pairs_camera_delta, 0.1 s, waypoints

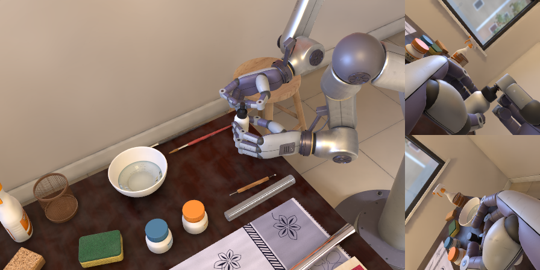R 94 -62 1084, -32 79 -53, -89 -7 44, 6, tips 17 31 113, 25 71 114, 5 36 98, -11 31 88. L 104 -29 1126, -70 -45 56, 72 -47 52, 30, tips 16 -28 136, 25 -75 137, 5 -74 138, -14 -72 133. Camera 901, -7 -70 -71

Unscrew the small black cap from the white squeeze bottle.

R: position x=+0 y=+0 z=+0 rotation rx=-0.1 ry=-0.1 rz=+0.0 grip=-1 thumb thumb_x=+0 thumb_y=+0 thumb_z=+0 index index_x=+0 index_y=-1 index_z=+0 middle middle_x=+0 middle_y=+0 middle_z=+0 ring ring_x=+0 ring_y=+0 ring_z=-1 | L: position x=+1 y=-2 z=+2 rotation rx=+0.0 ry=-8.4 rz=-9.2 grip=-14 thumb thumb_x=+1 thumb_y=-30 thumb_z=-11 index index_x=+1 index_y=+13 index_z=-4 middle middle_x=+0 middle_y=+13 middle_z=-6 ring ring_x=-1 ring_y=+5 ring_z=-1
